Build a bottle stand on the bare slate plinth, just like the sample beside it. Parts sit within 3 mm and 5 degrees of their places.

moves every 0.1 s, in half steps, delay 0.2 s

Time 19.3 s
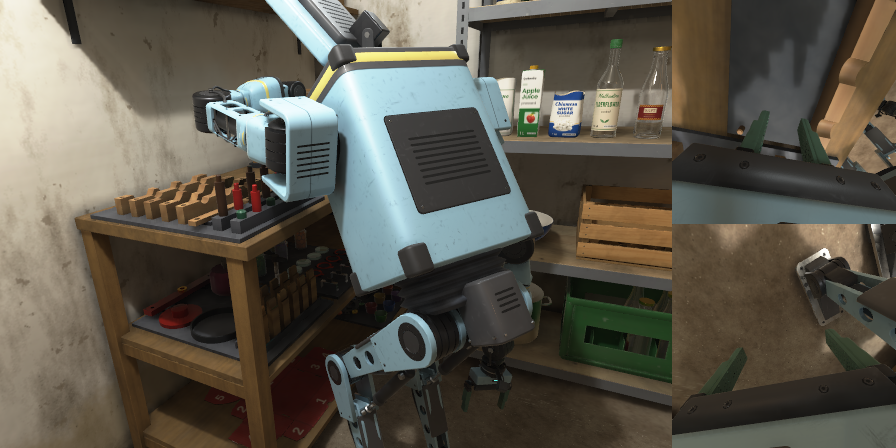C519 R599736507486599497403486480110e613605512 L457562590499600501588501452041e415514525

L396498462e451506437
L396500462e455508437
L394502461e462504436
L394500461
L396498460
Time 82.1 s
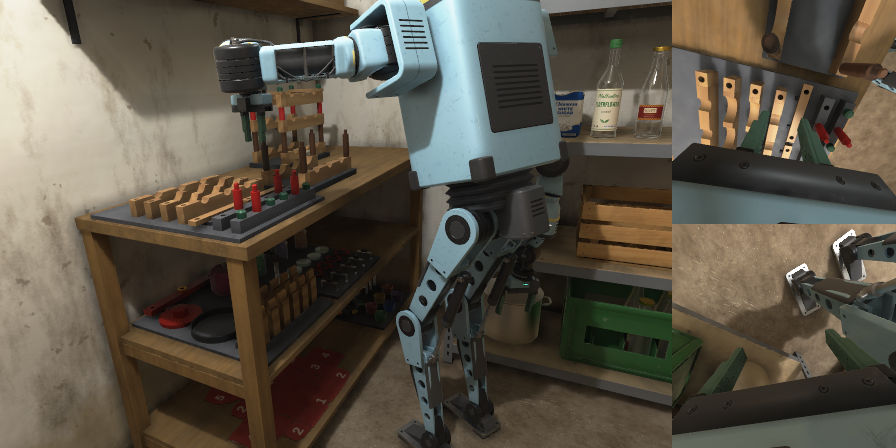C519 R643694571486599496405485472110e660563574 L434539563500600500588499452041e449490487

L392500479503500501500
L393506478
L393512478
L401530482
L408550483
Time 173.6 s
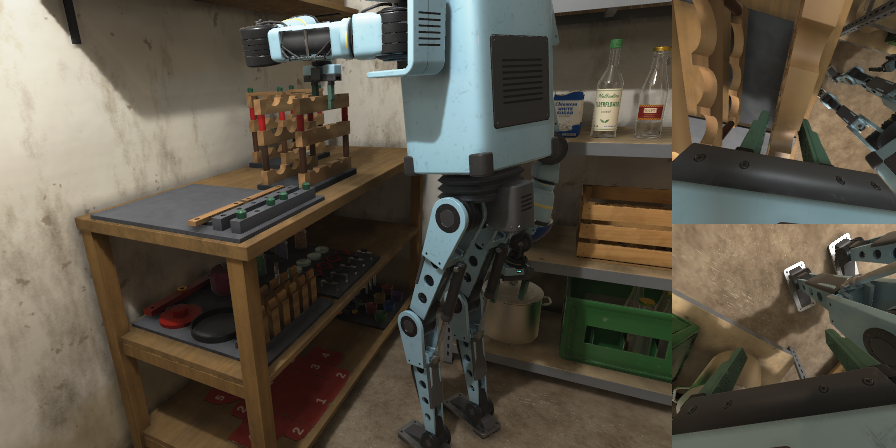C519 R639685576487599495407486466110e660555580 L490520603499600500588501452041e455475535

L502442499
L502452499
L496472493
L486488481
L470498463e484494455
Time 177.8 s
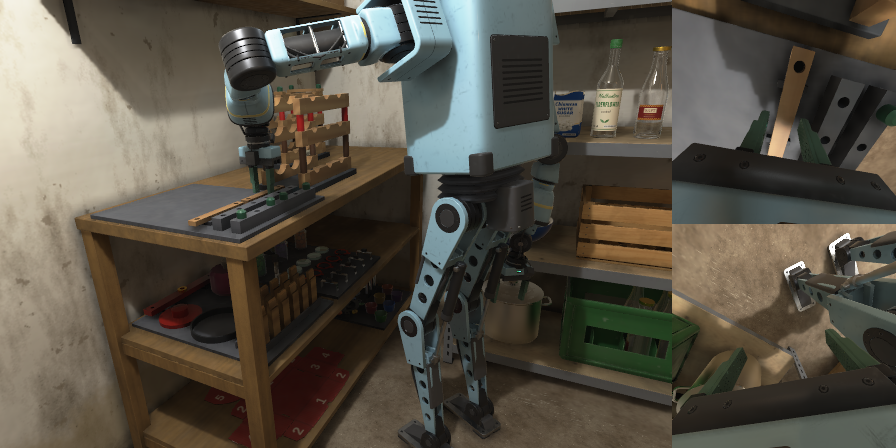C519 R639685576487599495407486466110e660555580 L446575546500600500588500452041e456487476

L500504500
hold
hold
L500500500500500500460
hold
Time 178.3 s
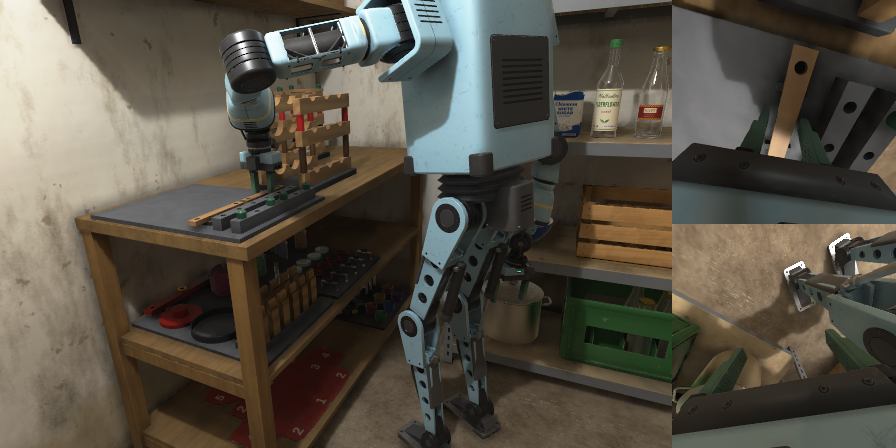C519 R639685576487599495407486466110e660555580 L446577546500600500588501452041e456488477

hold
hold
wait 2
L500494500
L500484500
L500458500
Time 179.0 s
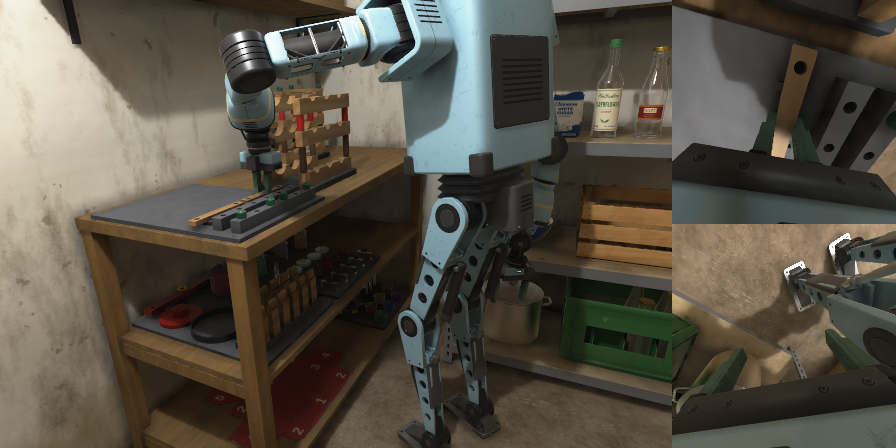C519 R639685576487599495407486466110e660555580 L446577546500600500588500452023e456488476

L500432500
L502410499
L502402499
L502400499
L502400501
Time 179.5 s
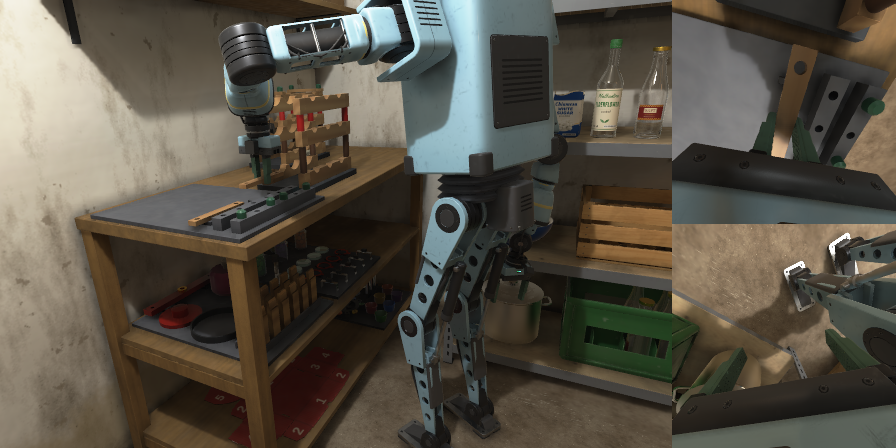C519 R639685576487599495407486466110e660555580 L446560546499600501588501452023e457482472

L504400507499498498500
L509400516499492498500
L516404533499484498500e486482529
L523408549500478500500
L529414562500474500500
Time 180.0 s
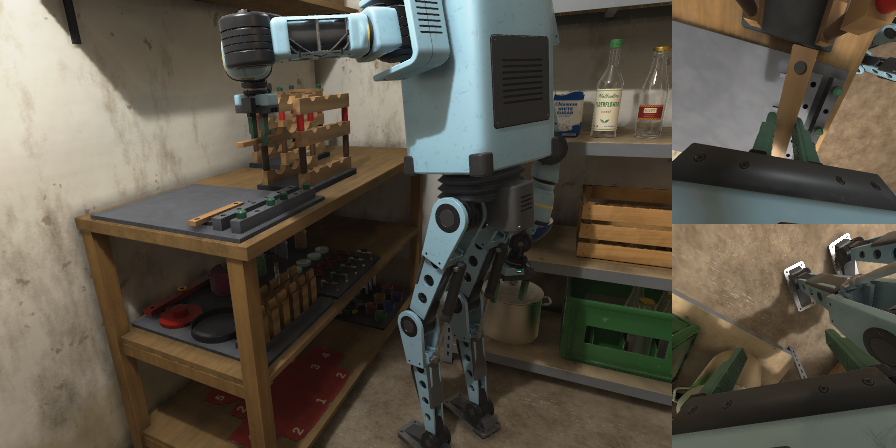C519 R639685576486599495407486466110e660555580 L448531550500600501591500458023e457477472

L533418567500470500500
L532426572500466500500
L536434577500464500500
L537454581499464498500
L538476583500462500500
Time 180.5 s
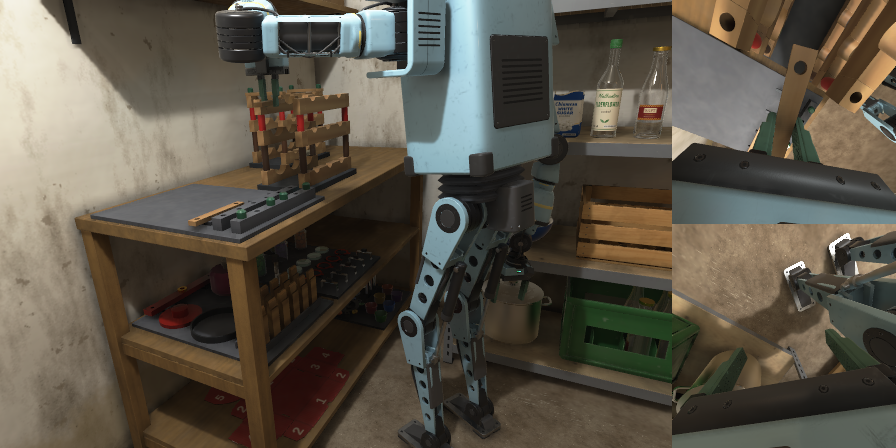C519 R639685576487599495407486466110e660555580 L455511566499600500598501482023e451473493

L538492583502462499500e498486584
L540498582502462499500e502486583
L540498582502462499500e507490584
L538502583500462500500e512494586
L538498583500462500500e517492585
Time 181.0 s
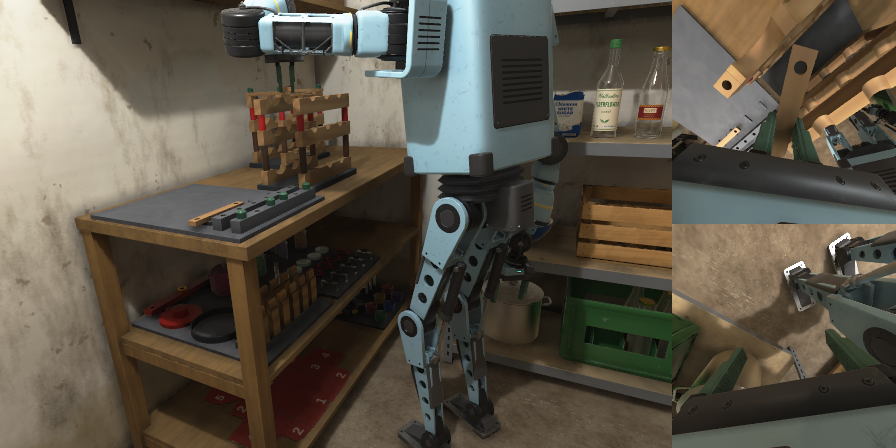C519 R639685576487599495407486466110e660555580 L466506588500600500599500517023e450470516

L538500583500462500500e523492583
L538500583502462499500e527492582
L540500582502462499500
L540502582500462500500
L540500582501462502500
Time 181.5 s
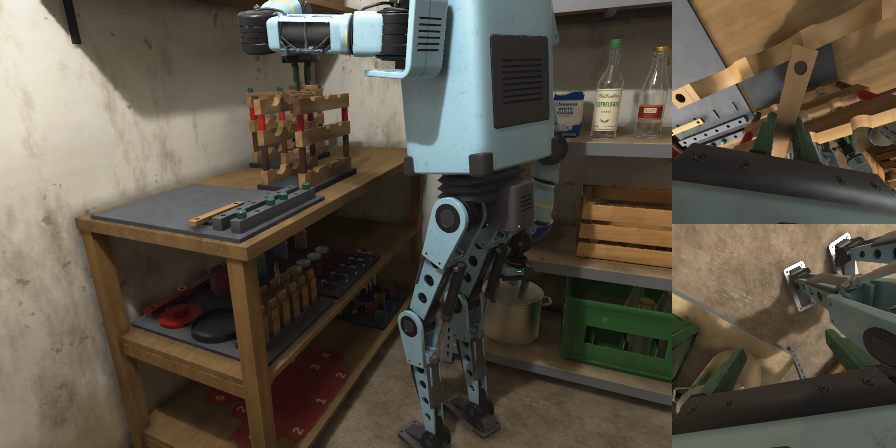C519 R639685576487599495407486466110e660555580 L477506612500600500584500554023e457468539

L538500583502462501500
L537500581502462499500
L535500575500464500500
L533500567500468500500
L526502553500476500500
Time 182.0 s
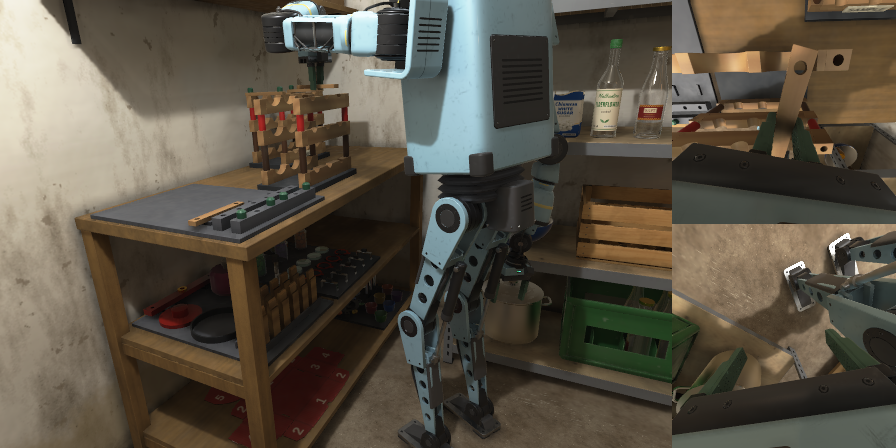C519 R639685576487599495407486466110e660555580 L486506632499600500563500578023e470466560

L517502537502484499500
L508504520502490501500
L503506511
L501506504500498500500
L501504502
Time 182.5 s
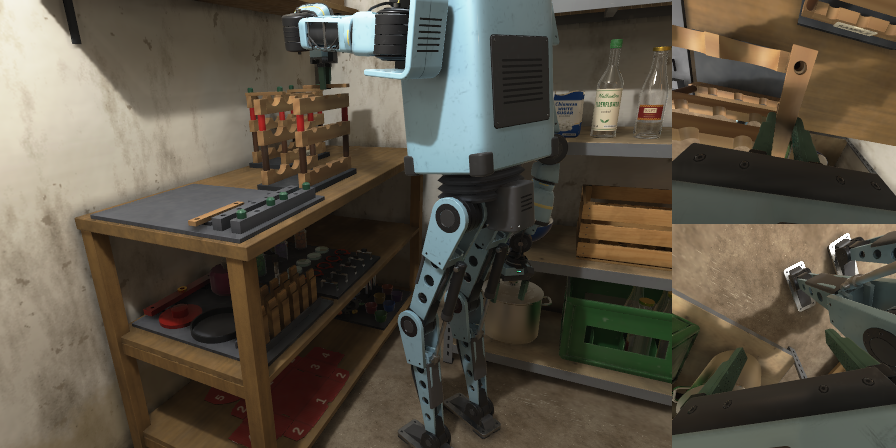C519 R639685576487599495407486466110e660555580 L492507643498600501549500587023e478466568

L500502500
hold
hold
L500508500e500496500
L500516500498500501500
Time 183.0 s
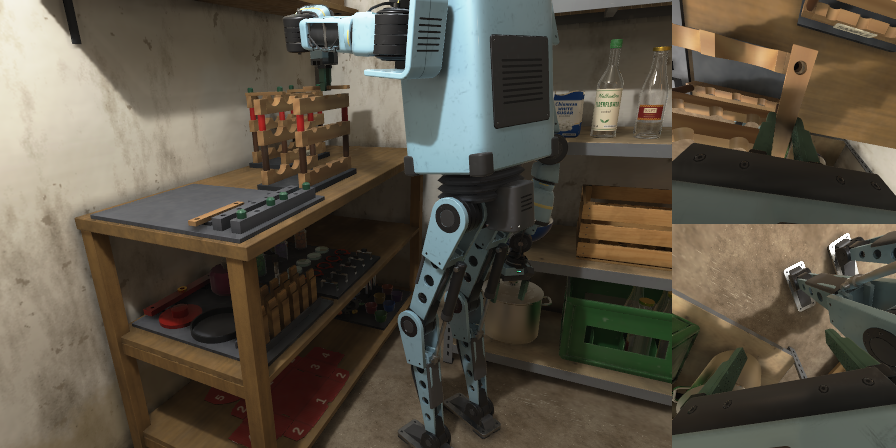C519 R639685576487599495407486466110e660555580 L492508643499600501548500588023e478466568

L500516500
L500514500
L500510500500498500500
L500508500
hold
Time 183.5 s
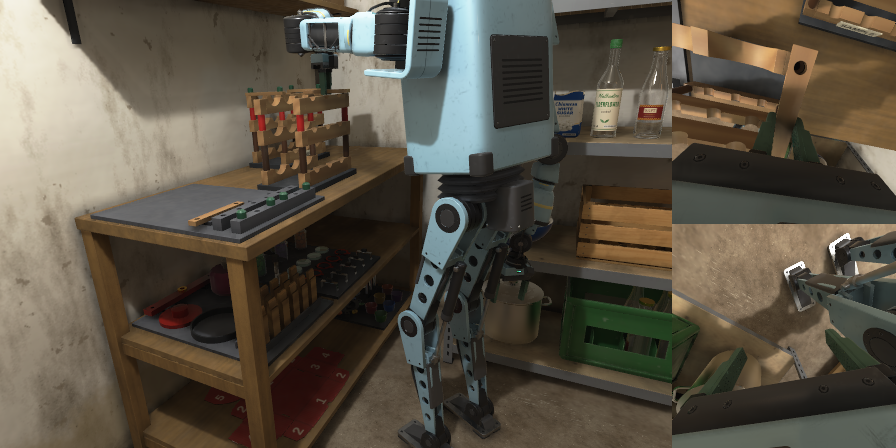C519 R639685576487599495407486466110e660555580 L492511643498600500548501588023e478467568

hold
L500504500500500500518
hold
hold
hold
L500494500
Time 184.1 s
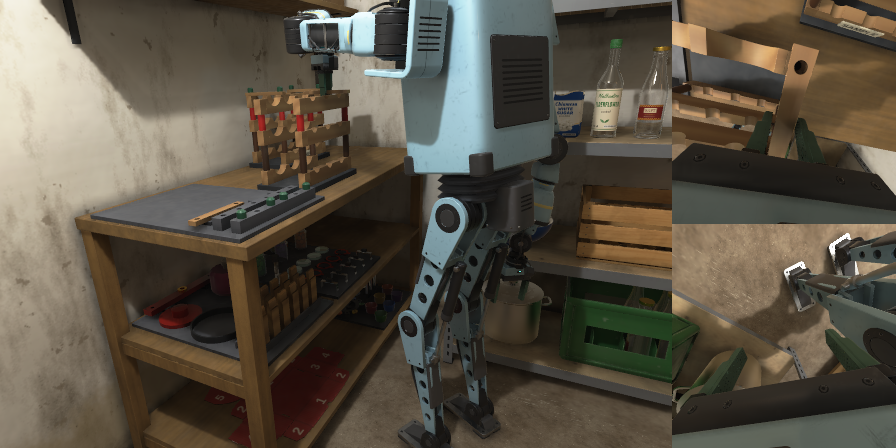C519 R639685576487599495407486466110e660555580 L492512643499600499548501588041e478468568

L500488500
L500478500
L500468500
L499468498500502500500
L501480496
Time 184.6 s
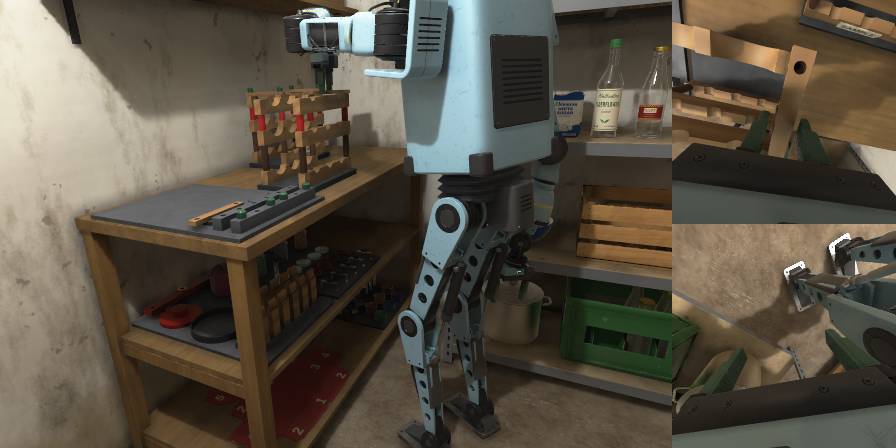C519 R639685576487599495407486466110e660555580 L492508643499600500547501588041e478466568

L497492482500508500500
L493498462500516500500
L491498442500526500500
L488500426500534500500
L487500416500536500500e444504431
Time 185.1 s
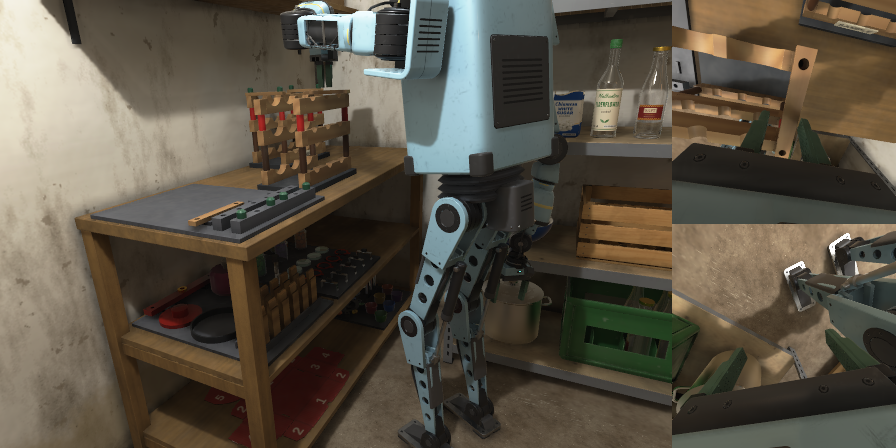C519 R640685576487599495407486466110e660555580 L491505638498600500555501583041e472465562

L486500414499538498500e447502428
L487500414499538498500e453504429
L487500414500538500500e458494425
L488498414500538500500e465484421
L488500414498538499500e470492423
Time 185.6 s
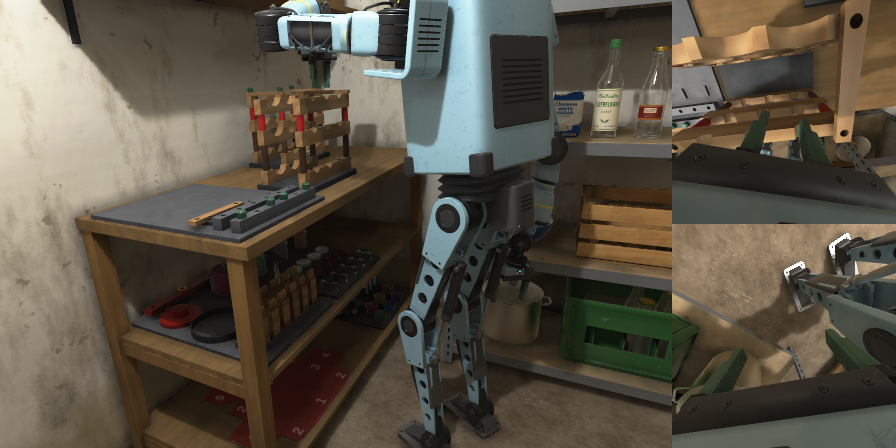C519 R639685576487599495407486466110e660555580 L487505613499600501582500557041e458466542

L489500416498538499500
L487502416500538500500
L487500414500538500500
L486500414498538501500
L486500414498538501500
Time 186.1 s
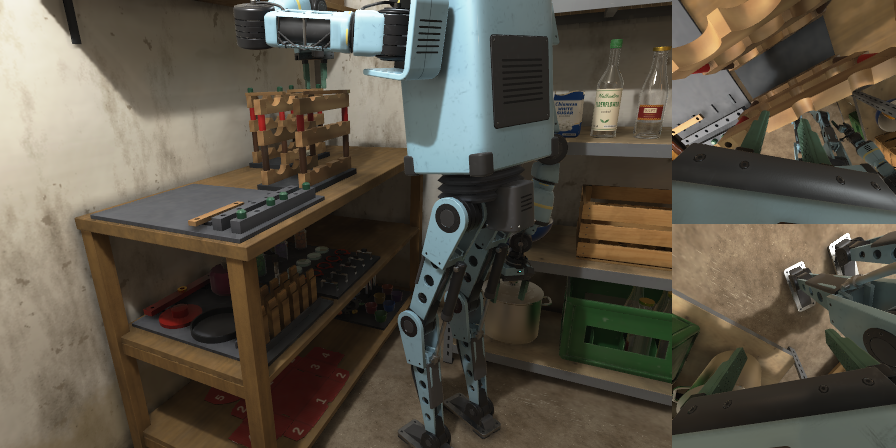C519 R639685576487599495407486466110e660555580 L484505590499600501597500524041e451466521

L488500414499538498500
L488504414499538498500
L486512414500538500500
L487528416498538501500
L487550416498538501500
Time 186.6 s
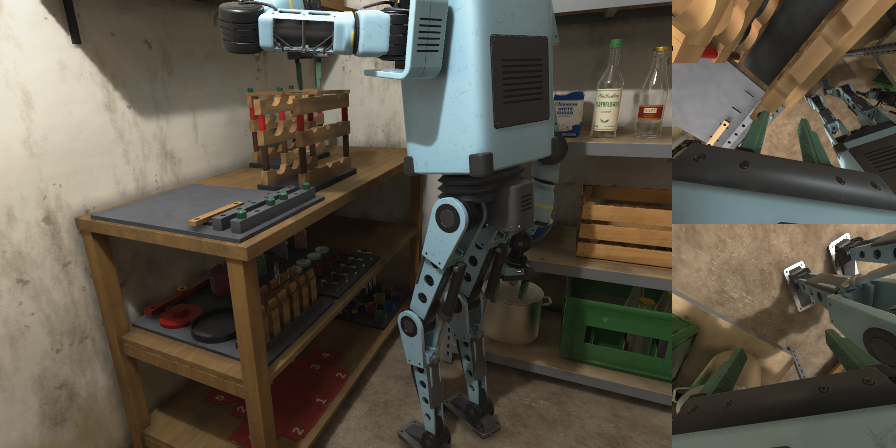C519 R639685576487599495407486466110e660555580 L480506567500600501599500489041e450470497

L488566420500536500500
L488574426500534500500
L490576438498528501500
L492578454498520501500
L496578472500512500500
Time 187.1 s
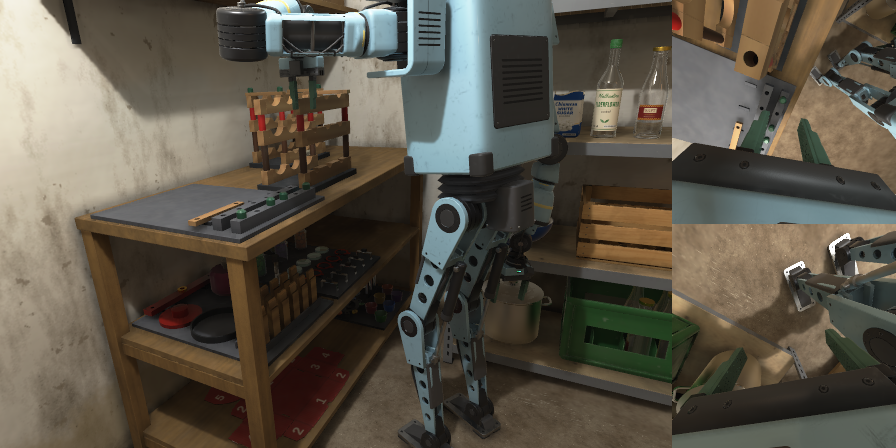C519 R639685576487599495407486466110e660555580 L477521548500600501592500460041e457476472

L498578486500506500500
L498578494
L498578499500502500500
L498578501
L500576500
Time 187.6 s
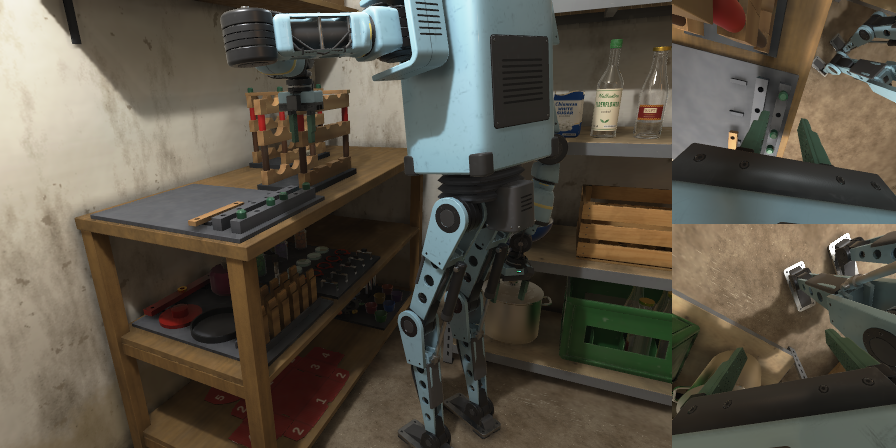C519 R639685576487599495407486466110e660555580 L476544542501600500588500452041e459479467

L500570500
L498562501
L498546501
L500526500
L500512500
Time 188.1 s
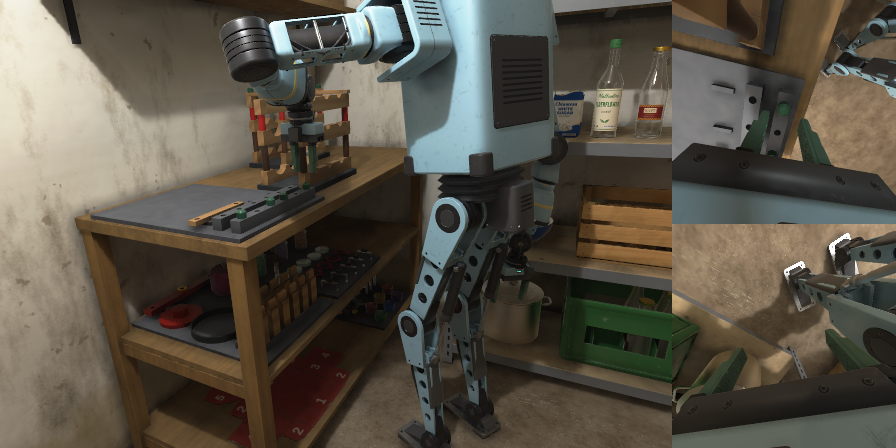C519 R639685576487599495407486466110e660555580 L476561542501600500588499452041e458484470

hold
L501502502
hold
L500500500
hold
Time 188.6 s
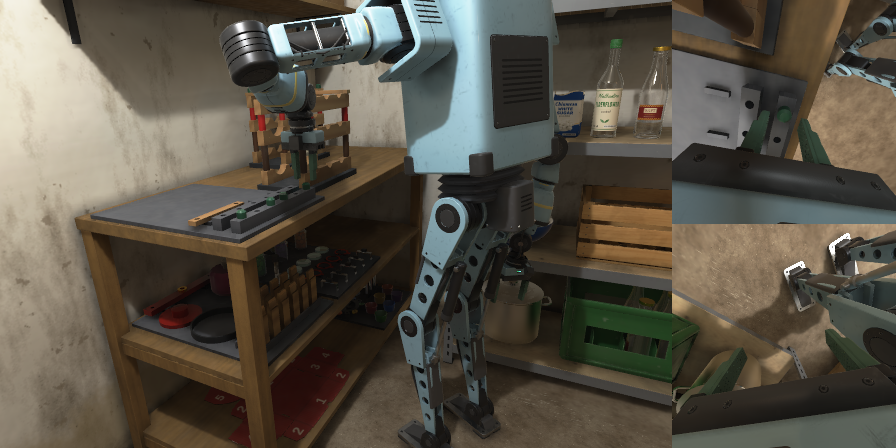C519 R639685576487599495407486466110e660555580 L477564542501600501588500452041e458484470

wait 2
L500502500
L500508500
L500516500498498501500
L500522500
L500524500500500500500
L500520500
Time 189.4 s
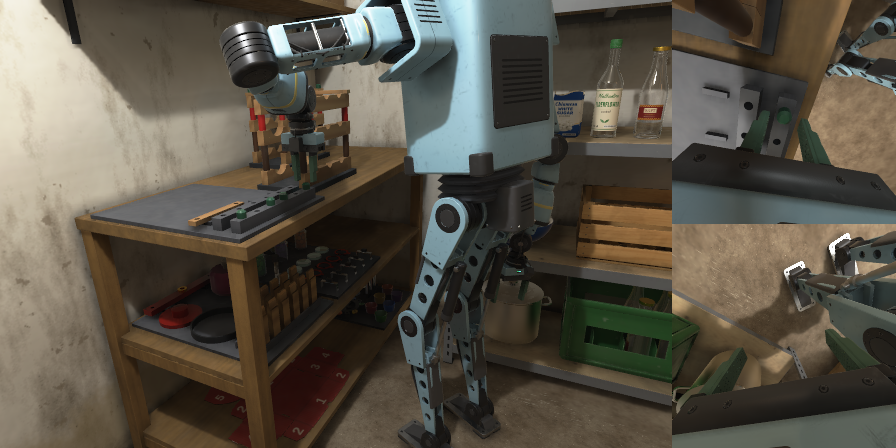C519 R639685576487599495407486466110e660555580 L476566542501600500588500453041e458486472

L500512500
hold
L500502500
L500502500500500500460
hold
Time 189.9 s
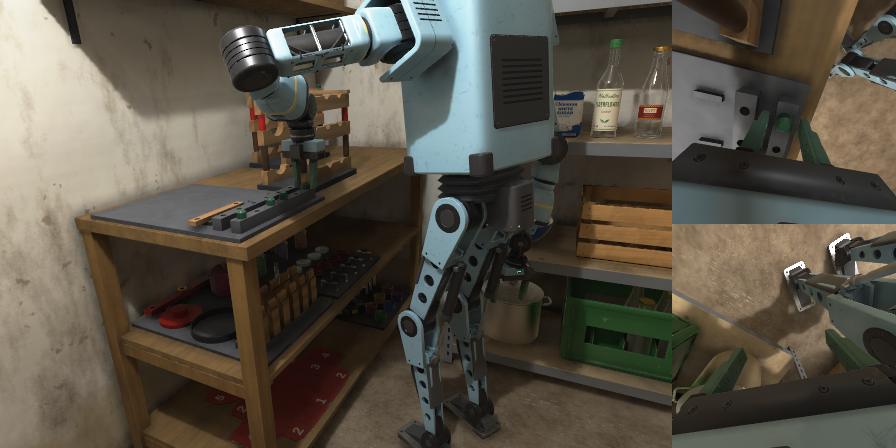C519 R639685576487599495407486466110e660555580 L476569542501600500588500452041e458487472

hold
hold
hold
hold
hold
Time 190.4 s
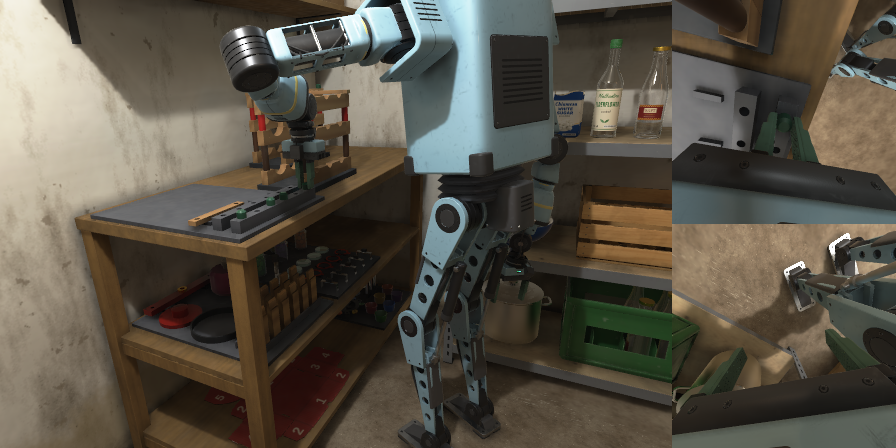C519 R639685576487599495407486466110e660555580 L477570542501600500588500452021e457487472

hold
L500494500
L500484500
L502462499
L502438499
L500418500
L502408499
L502404499
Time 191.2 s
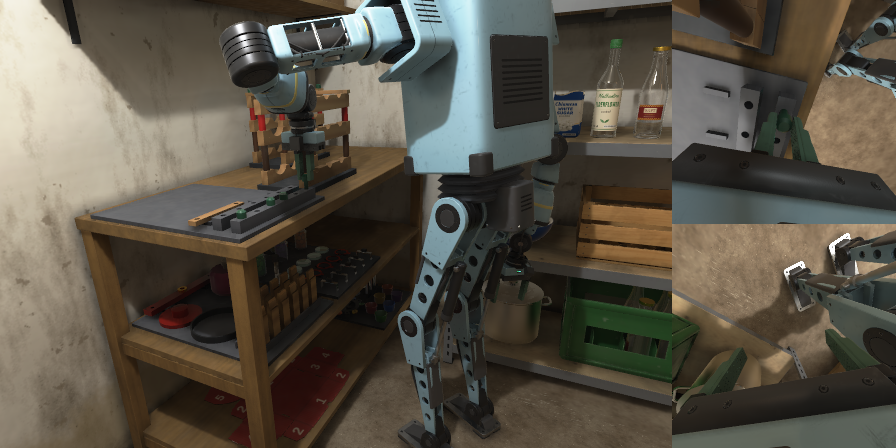C519 R639685576487599495407486466110e660555580 L477557542500600501588500452021e458483469

L502404499
L500404500
L501404502
L501402504
L500404508e491478517
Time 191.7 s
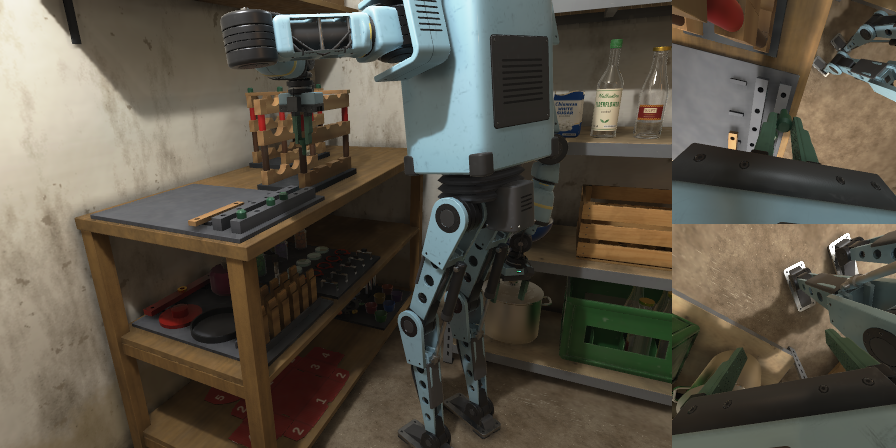C519 R639685576487599495407486466110e660555580 L477533542500600501588500452021e459477467

L500406527
L500410548
L501420566
L500428577
L500440588
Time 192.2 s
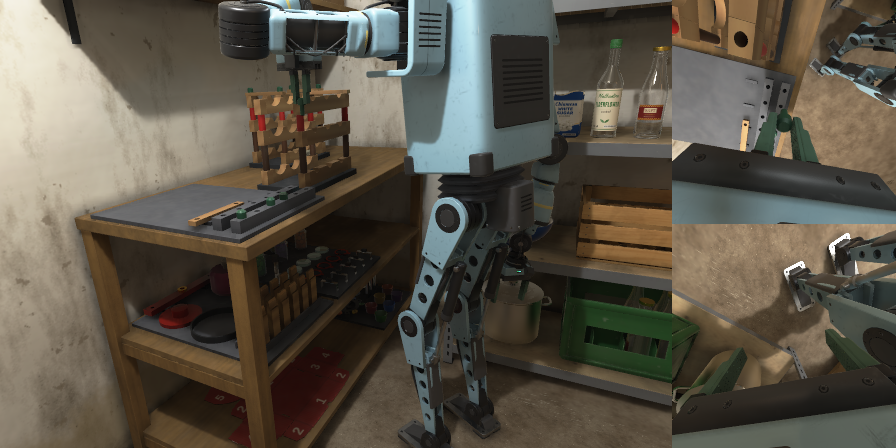C519 R639685576487599495407486466110e660555580 L477506552500600500588500453021e454472480

L499454594502502499500e485472603
L499472601e494464596
L501486606e503458591
L499494607e509462591
L499498607e513474592
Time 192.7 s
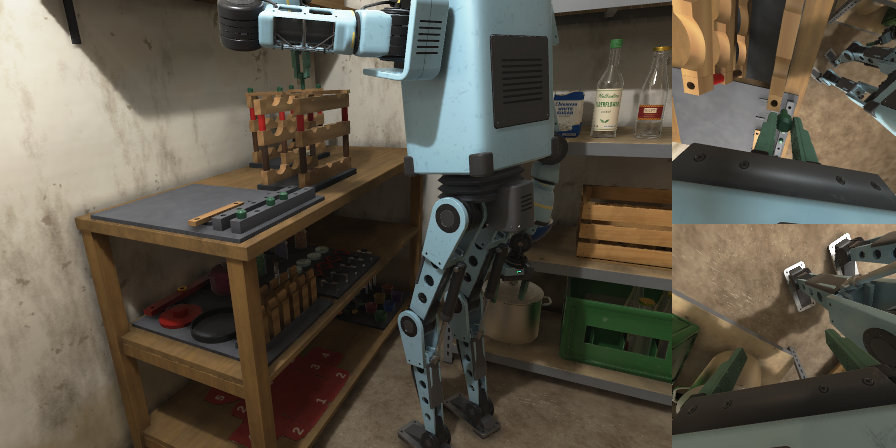C519 R640685576487599495407486466110e660555580 L477496574500600500588500452021e450463508

L497504607e516488595
L500502609e523490596
L499502607
L499502607
L499500607
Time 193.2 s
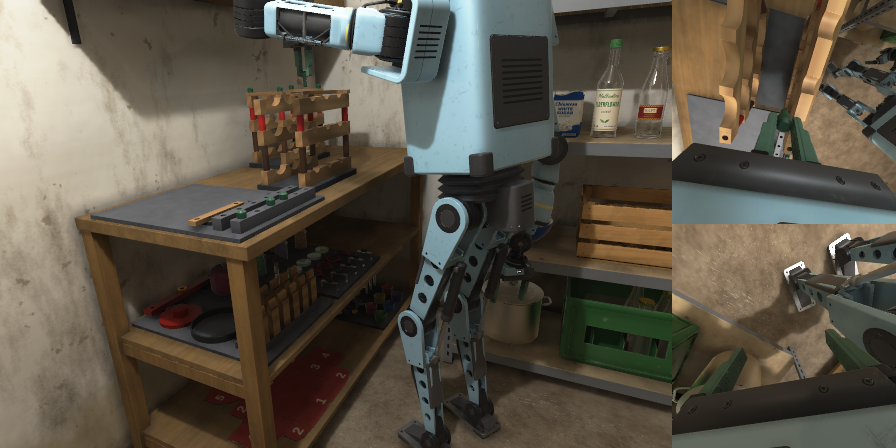C519 R639685576487599495407486466110e660555580 L477495603500600500588500452021e456459533

L497502607
L497504607
L498504605501500502500
L499504594
L500504582
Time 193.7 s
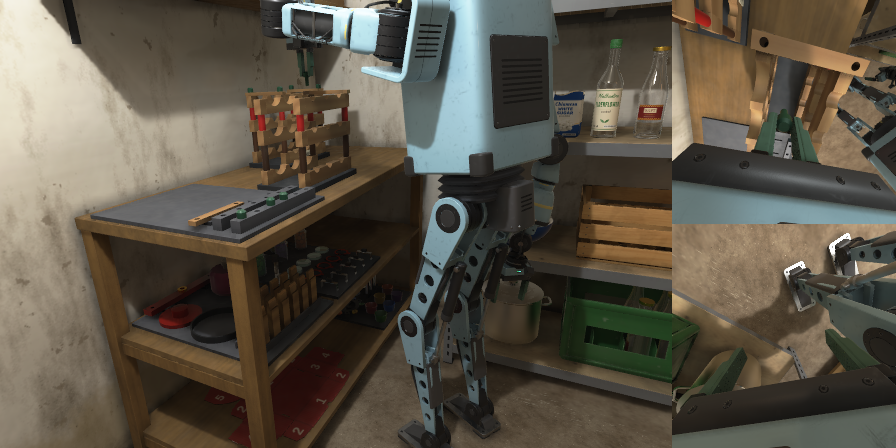C519 R639685576487599495407486466110e660555580 L476495632500600500588500452021e471458559

L497504566502500501500
L497504551
L498508534
L499510519
L498510507
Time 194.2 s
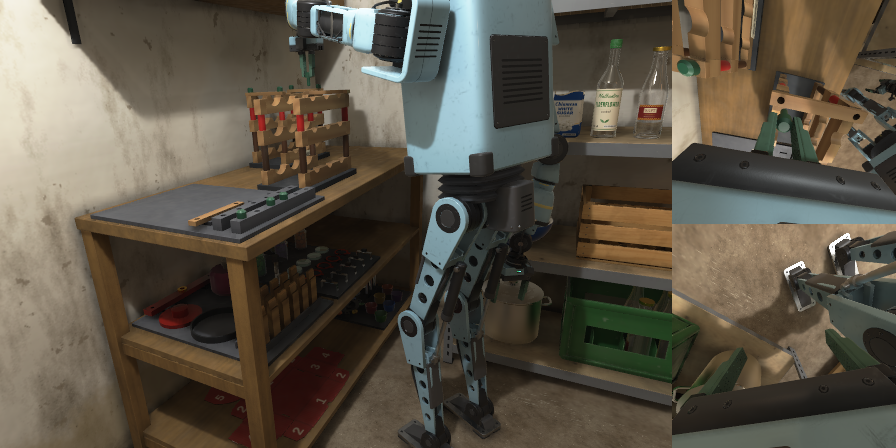C519 R639685576487599495407486466110e660555580 L477496651499600500588501452021e492457576

hold
L498504501
L500502500
hold
hold
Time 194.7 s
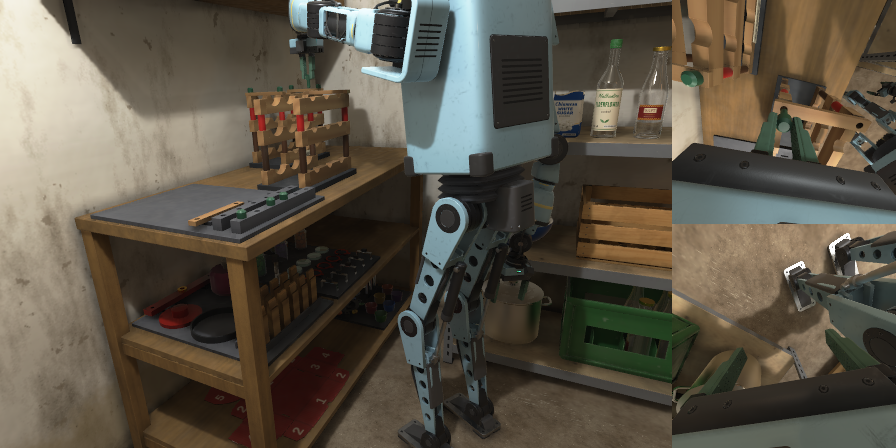C519 R639685576487599495407486466110e660555580 L476497652498600501588502452021e494458577

L498506501
L498512501
L500514500
L500510500499500498500
L498510501
